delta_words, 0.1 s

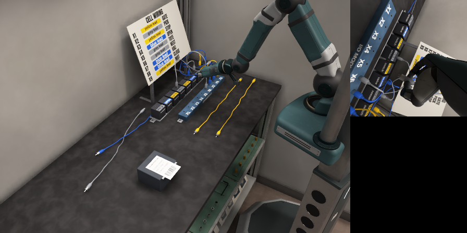R 145 854 1396, -15 49 86, -97 8 -21, 1, tips 18 35 106, 18 57 108, 6 46 62. Base. Camera 1027, 0 63 77, 100 0 0

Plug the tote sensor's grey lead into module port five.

R left 12 down 49 away 13 tipaway 2 cw 1 tipleft 4 close 1t503517491i504484489m500500500 B500500500
